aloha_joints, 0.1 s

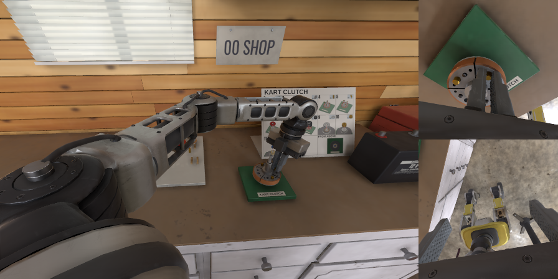R joints 137 28 -85 88 -46 115 -107, 325 -104 433, 0 0 -100, 0 -100 0, 110. L joints 86 32 -88 64 91 -96 26, 536 229 75, -15 2 -99, -11 -99 0, 8. Torso joints 455. Base. Head 50 33. Camera 97 68 448, 54 64 -54, 77 -64 0
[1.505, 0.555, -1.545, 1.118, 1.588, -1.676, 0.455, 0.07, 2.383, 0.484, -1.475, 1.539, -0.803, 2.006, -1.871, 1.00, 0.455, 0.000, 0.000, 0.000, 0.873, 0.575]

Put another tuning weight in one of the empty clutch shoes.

[1.503, 0.556, -1.544, 1.119, 1.587, -1.675, 0.456, 0.21, 2.383, 0.483, -1.475, 1.538, -0.803, 2.007, -1.871, 1.00, 0.455, 0.000, 0.000, 0.000, 0.873, 0.574]
